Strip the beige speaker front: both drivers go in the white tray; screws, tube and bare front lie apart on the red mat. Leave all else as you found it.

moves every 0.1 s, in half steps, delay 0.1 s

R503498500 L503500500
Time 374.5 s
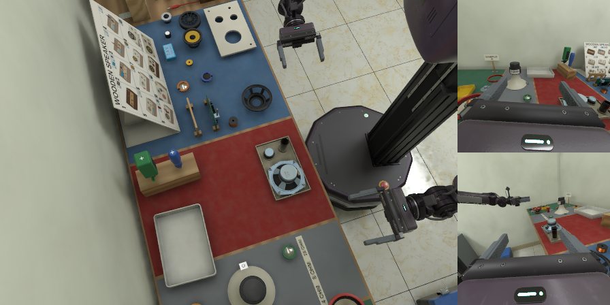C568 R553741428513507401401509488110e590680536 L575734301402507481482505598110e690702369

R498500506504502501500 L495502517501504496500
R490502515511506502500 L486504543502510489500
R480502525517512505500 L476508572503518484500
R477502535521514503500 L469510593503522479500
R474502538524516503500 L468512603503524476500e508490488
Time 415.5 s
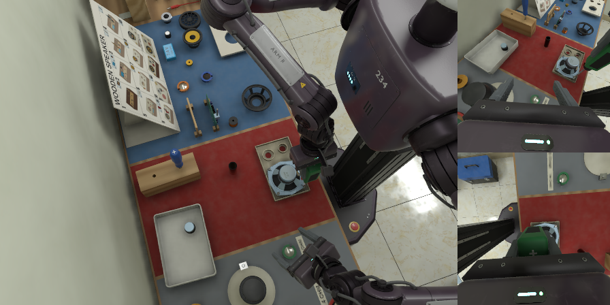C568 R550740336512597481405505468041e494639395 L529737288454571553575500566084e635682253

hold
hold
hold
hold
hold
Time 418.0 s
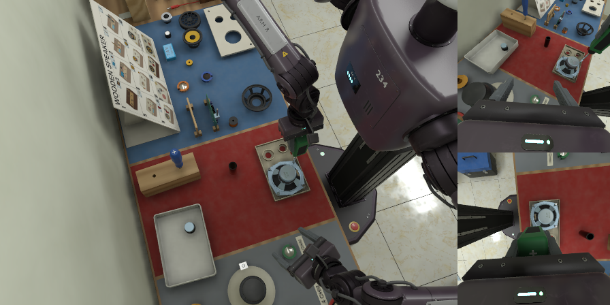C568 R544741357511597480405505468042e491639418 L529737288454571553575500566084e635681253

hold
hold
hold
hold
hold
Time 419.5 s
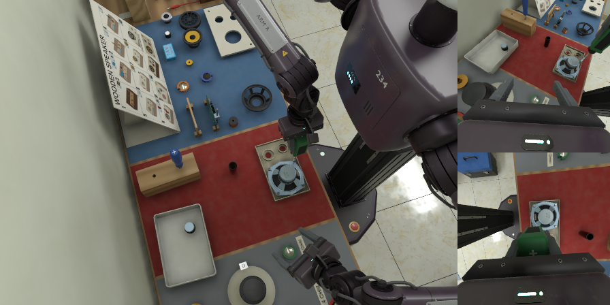C568 R544741356512597480405505468042e491639418 L529737288454571553575500566084e635681253

hold
hold
hold
hold
hold
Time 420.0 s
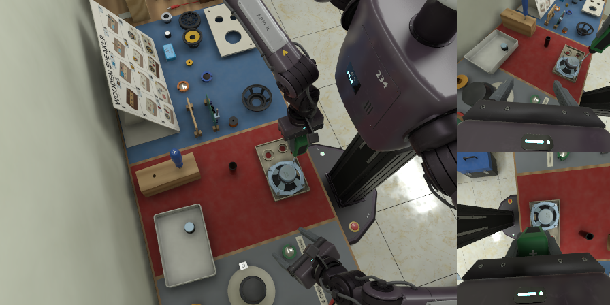C568 R544740356512597480405505468042e491638418 L529737288454571553575500566084e635681253

hold
hold
hold
hold
hold
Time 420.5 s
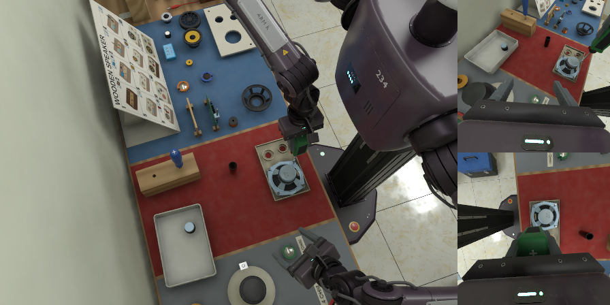C568 R544740356512597480405505468042e491638418 L529737288454571553575500566084e635681253

hold
hold
hold
hold
hold
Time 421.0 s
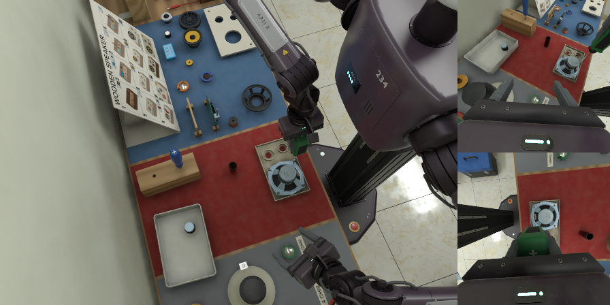C568 R544740356512597480405505468042e491638418 L529737288454571553575500566084e635681253

hold
R502518503
R502500503
R498480501
R480458497500506500500
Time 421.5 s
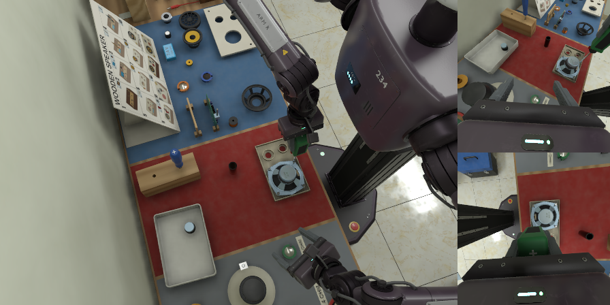C568 R544740356512597480405505468042e491638419 L529737288454571553575500566084e635682253

R458448493500514500500
R431456491498520501500e514466547
R411464486498526501500e514472547
R399470484500530500500
R397474484501532502500
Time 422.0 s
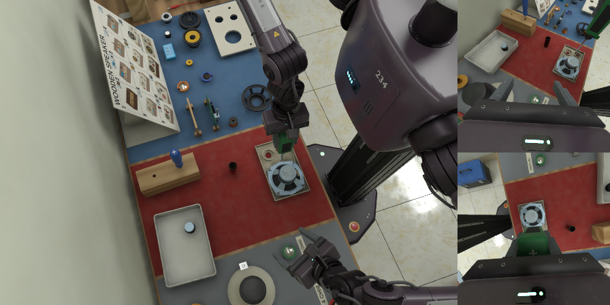C568 R529729354509597478402505483042e494630429 L529737288454571553575500566084e635682253

R399476484500532503500
R401478486500532503500
R399480487500534503500e502494503
R400482489500536503500e501492494
R401482490500536503500e499496486
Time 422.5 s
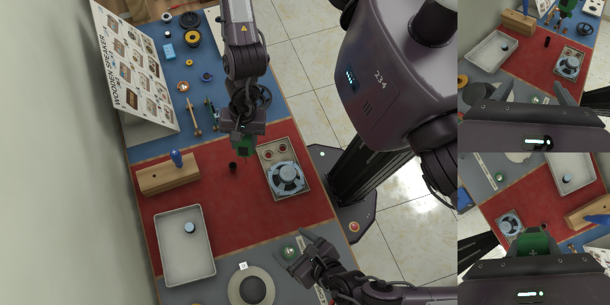C568 R500723349501597477401504514042e495628434 L529737288454571553575500566084e635682253

R406484490501536502500
R409484490501536502500
R412484492500536503500
R414486494500536503500
R418486496501536502500
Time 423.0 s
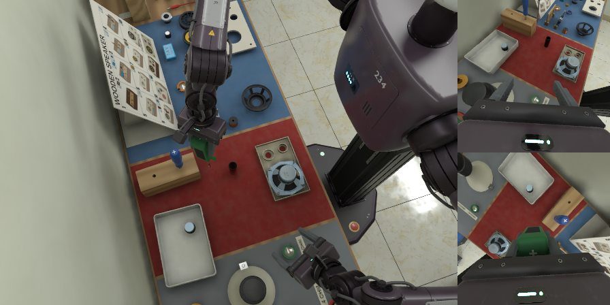C568 R473719346492598479412503548042e494628430 L529737288454571553575500566084e635682253

R422488495501536502500
R425488495500536503500
R429490497500536503500
R433492500501536502500e498504457
R437496502501536502500e498506450
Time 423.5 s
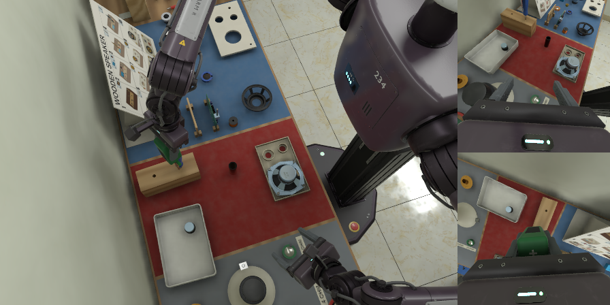C568 R450717344485598484434502575042e493630421 L529737288454571553575500566084e636682253

R440498502501536502500
R445506503501534502500
R452512503501532502500
R469526505500524500500
R485536503498512501500
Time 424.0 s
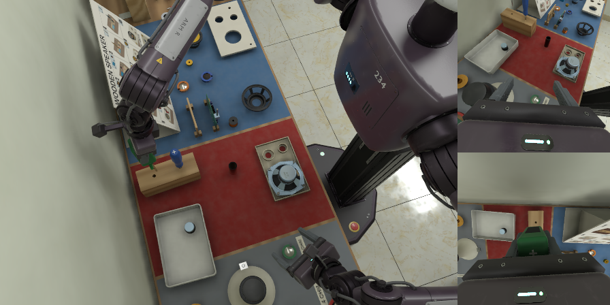C568 R435718344481598491460501592042e492634408 L529737288454571553575500566084e636681253

R495534504500506503500
R501520504
R502508503500500500500
hold
hold
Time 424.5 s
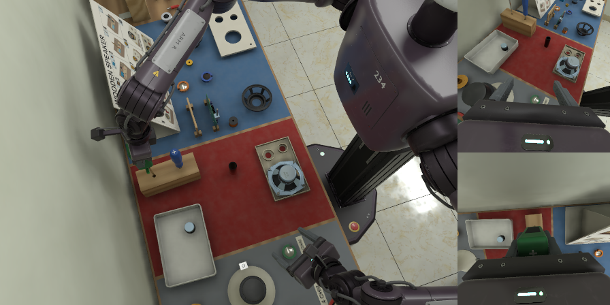C568 R431726344479598493469500595042e492639405 L529737288454571553575500566084e636681253

hold
hold
hold
R504496505
hold
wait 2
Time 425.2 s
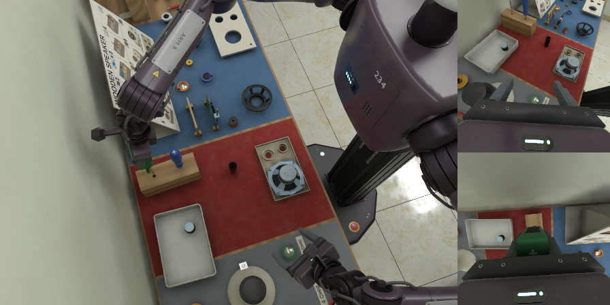C568 R431727344480598493469500595042e492639405 L529737288454571553575500566084e636681253

R502498503500500503500
R504502502
R505512504500500503500
R504520505
R502512503
hold
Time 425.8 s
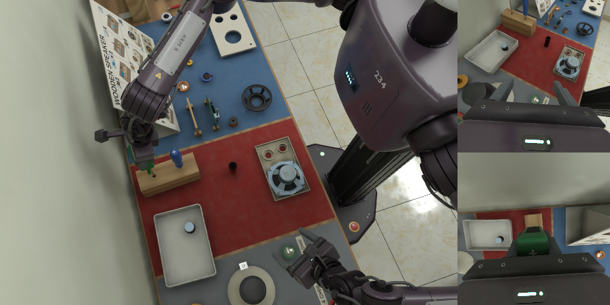C568 R431730345478597493469500595042e491640406 L529737288454571553575500566084e636681253

hold
hold
R502516503
R502536503
R502544503
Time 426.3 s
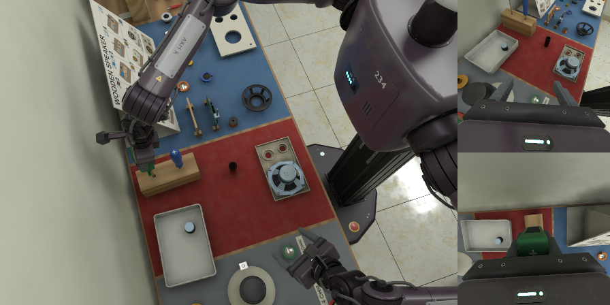C568 R431733344478597493469500595042e491641406 L529737288454571553575500566084e636681253

R502538503
R502530503
R502522503
R504516505
R504512505500500500530
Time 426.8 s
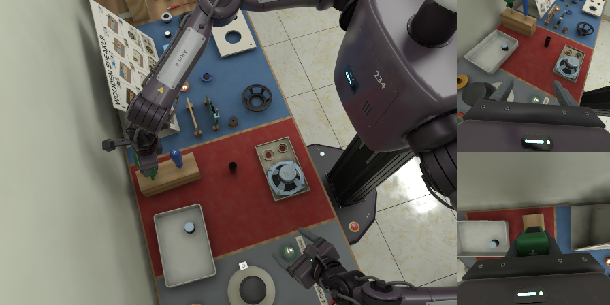C568 R431743344478597493469500595042e491647404 L529737288454571553575500566084e636681253

R502506503
hold
hold
hold
hold
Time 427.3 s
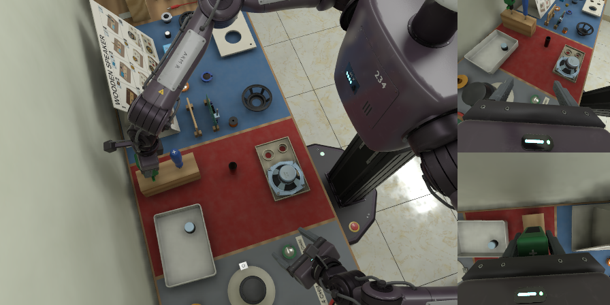C568 R431744344478597493469500595057e491649404 L529737288454571553575500566084e636681253

hold
hold
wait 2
R502482503
R502460503
R502436503
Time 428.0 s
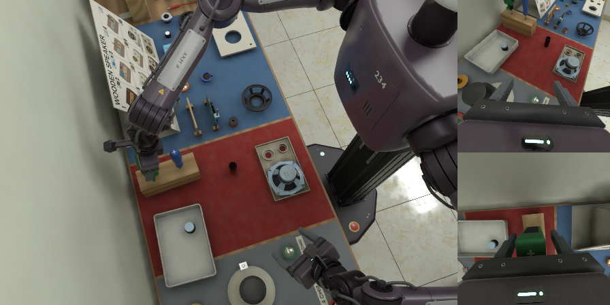C568 R431743344478597493469500595072e491648404 L529737288454571553575500566084e636681253

R502420503
R505418504498496501500
R508428504500490503500e505458514
R516452505499480506500e504464526
R529474506498470507500e502476543
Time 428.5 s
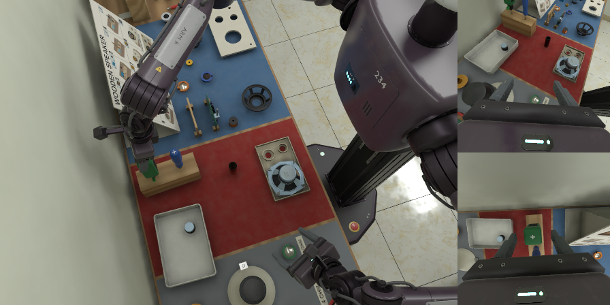C568 R432723344477597491465500594072e491636409 L529737288454571553575500566084e636682253

R541492509496468508500e500486554
R551504509493466508487e501494559
R559514509493466508500e502500558
R564520510493466508500e504504556
R569524509493466508500e506506555
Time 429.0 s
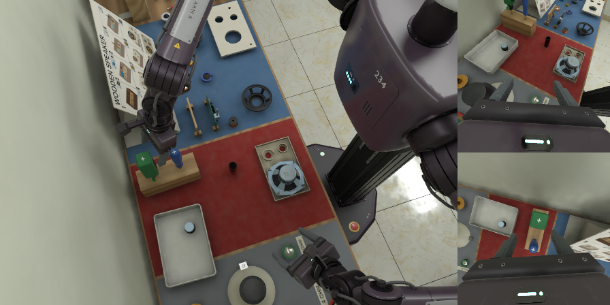C568 R442721346474595481441500581072e492632424 L529737288454571553575500566084e636682253

R573528511492466506500
R575532512492466506500
R577536513492466506488
R579538514491466504500
R581540513490466503500
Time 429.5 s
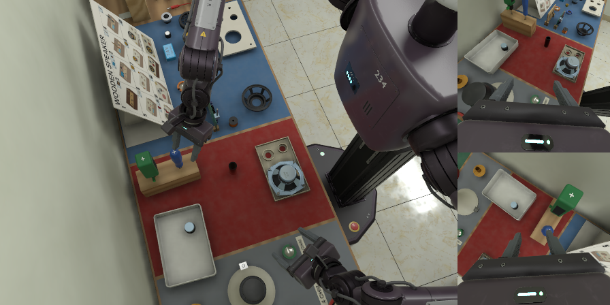C568 R464731348476591465416499554047e494636439 L529737288454571553575500566084e635681253

R581542513490466503500
R583544511490466503500e511540539
R582544514490466503500e513548538
R581544513490466503488e516548538
R581546513490466503500e516552535
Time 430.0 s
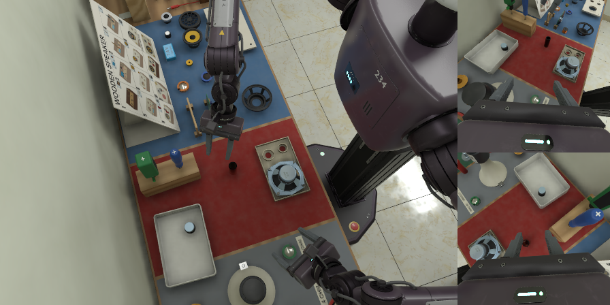C568 R487743351488586451403500524047e498646451 L529737288454571553575500566084e635681253

R578546512490466500500e518554531
R575546512489464498500e517548523
R573546511490466500500e515544517
R569548509490466500500e509540506
R565546507489466498486e502534493
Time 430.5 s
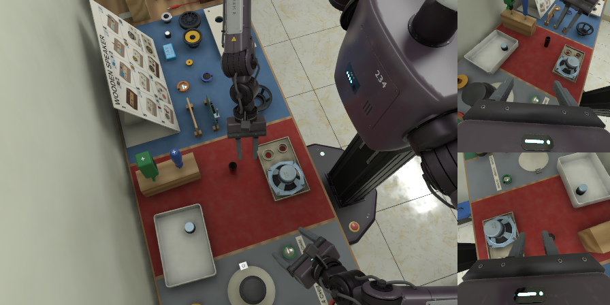C568 R508756354505581441400500491035e503659459 L529737288454571553575500566084e635681253

R558548505490466497500e502540489
R551548502490468497500e501542484
R536544498490474497500
R524538495493482498500
R515528497499490498500
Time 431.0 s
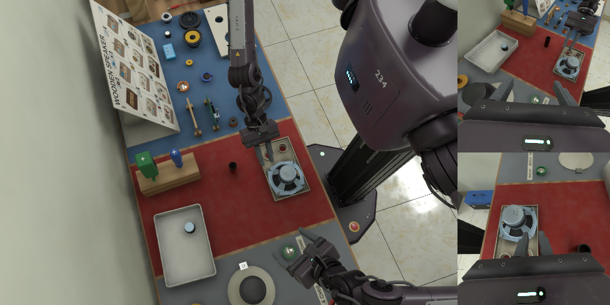C568 R522769354525575438408500462021e503669455 L529737288454571553575500566084e635681253

R508518497500496500500
hold
hold
hold
hold
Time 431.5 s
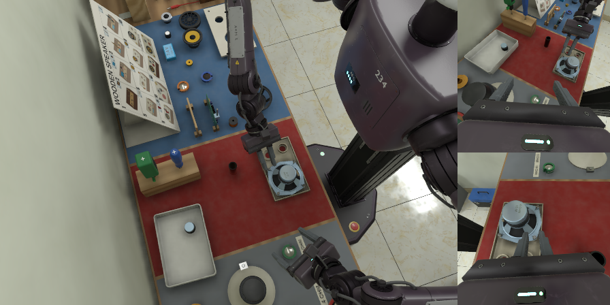C568 R524774353529574439410500457021e502672452 L529737288454571553575500566084e635681253

R500500500
R497500500
hold
hold
hold
R505510496
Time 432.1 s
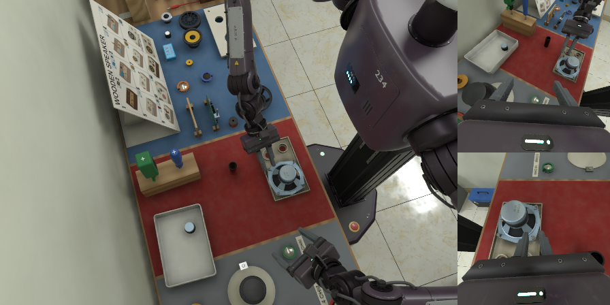C568 R524774353529574439410500457021e502672452 L529737288454571553575500566084e635681253

R507520492
R507520492
R504514495
R502506499
hold
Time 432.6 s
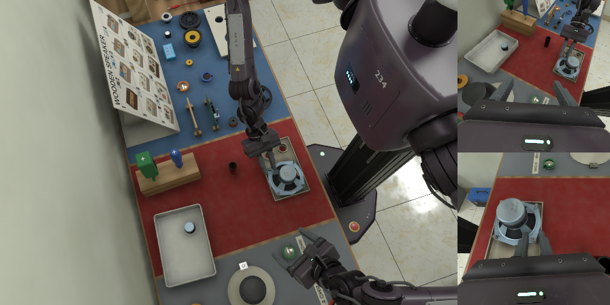C568 R525778351529574439410500457021e501675449 L529737288454571553575500566084e635681253

hold
R501500502500500500479
hold
hold
hold
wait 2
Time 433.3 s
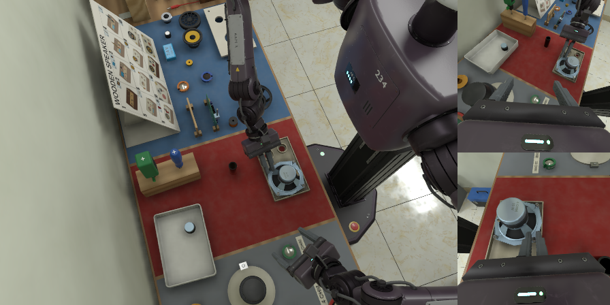C568 R525778351529574439410500457008e501675449 L529737288454571553575500566084e635681253

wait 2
R501490502
R498480501
R490476497500506500500
R481480491500514500500
R461492481500524500500
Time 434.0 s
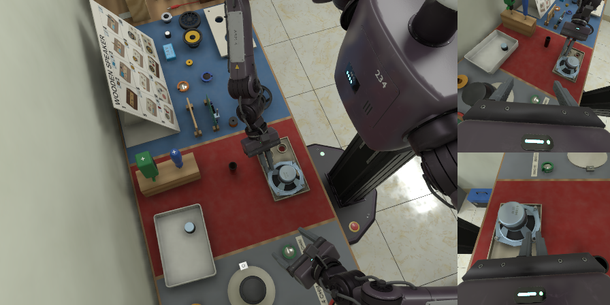C568 R524776350528574439409500458008e501674450 L529737288454571553575500566084e635681253

R447506472499530498500
R453516477498528501500
R473522487498520501500
R489524495
R498522501500502500500
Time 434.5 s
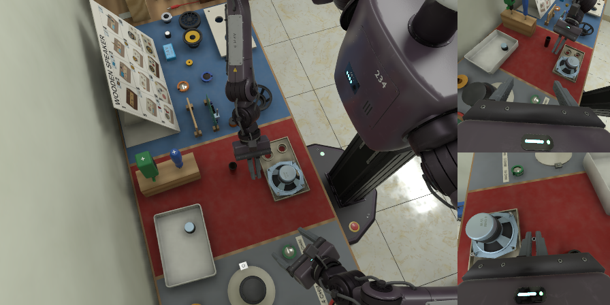C568 R513777344513574434402500481008e502678449 L529737288454571553575500566084e635681253

R502516503
R502512503500500500513
R501506502
hold
hold
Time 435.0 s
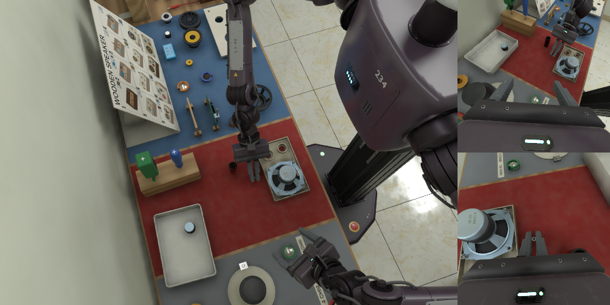C568 R512782344513574433402500482008e503680448 L529737288454571553575500566084e635681253

hold
hold
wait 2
R500480510
R501458519
R521446529501504502500
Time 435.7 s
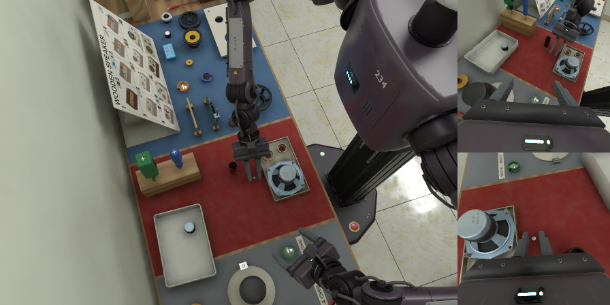C568 R512779346512574433402500482021e503679449 L529737288454571553575500566084e635681253

R546446539501506502500
R571458543500508500500e524478550
R589474541502510499500
R599490537503510500500
R595502532501510502500
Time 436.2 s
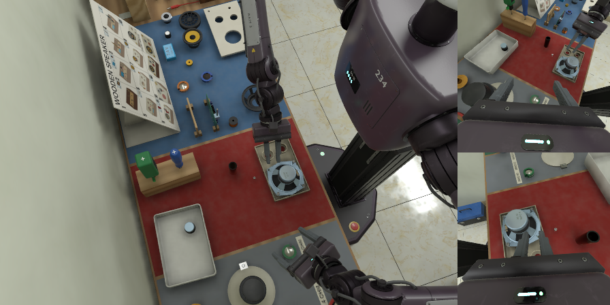C568 R527768355508575434401500488021e509673462 L529737288454571553575500566084e635681253

R577516521500508500500e536538518
R553526508500506500500e525540504
R527526500e509530491
R509520496
hold
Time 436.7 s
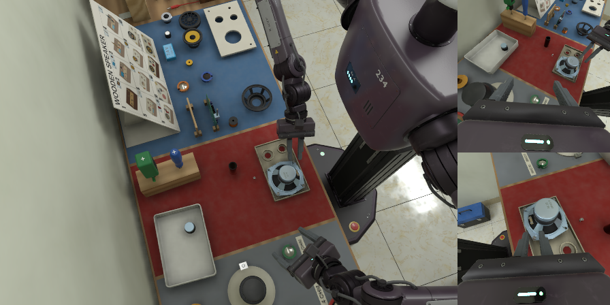C568 R544773359503575434400499495021e516681465 L529737288454571553575500566084e635681253

R503502500
hold
hold
hold
hold
R499510498
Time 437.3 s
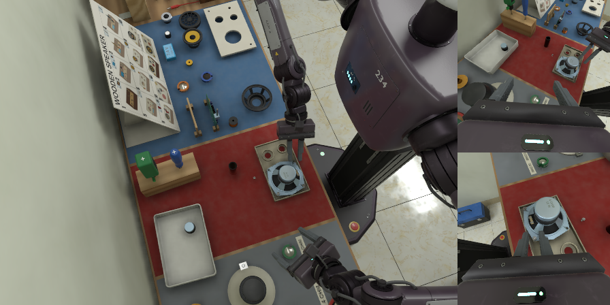C568 R545774358503575434400499494021e516682464 L529737288454571553575500566084e635681253

R499520496
R502520496
R502514496499500498500
hold
hold
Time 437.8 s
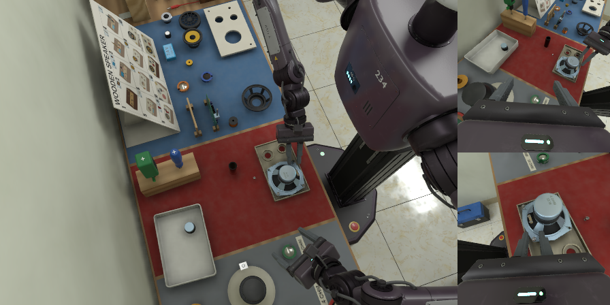C568 R544778357504575434400500494021e515685462 L529737288454571553575500566084e635681253

R501500502
R501500502500500500479
R501500502
hold
hold
hold
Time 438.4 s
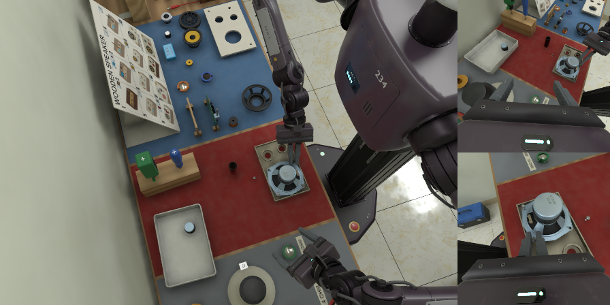C568 R544778357504575434400500495008e515685462 L529737288454571553575500566084e635681253

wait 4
R501490502
R500478503
R490466503500504500500
R477460502500510500500
R454466501500520500500
